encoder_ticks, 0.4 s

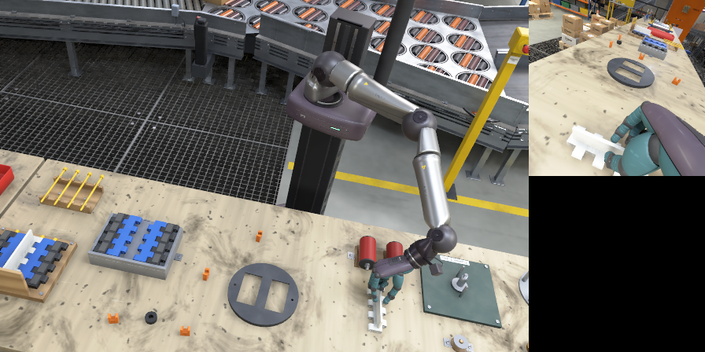R joints -71 92 -62 43 25 66 127, 581 418 49, 34 11 -93, 31 -95 0, 6, tips 15 30 124, 16 59 126, 7 43 74, -10 40 66, -22 39 59. Torso joints 815. Base. Camera 1429 336 1163, -68 -25 -68, -44 89 11
1245,3093,1340,2541,2333,2803,3493,6,15,30,124,16,59,126,7,43,74,-10,40,66,-22,39,59,815,0,0,2048

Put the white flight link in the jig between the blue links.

1246,3098,1341,2539,2334,2801,3496,0,15,36,124,17,50,125,7,43,75,-10,40,66,-22,40,59,815,0,0,2048
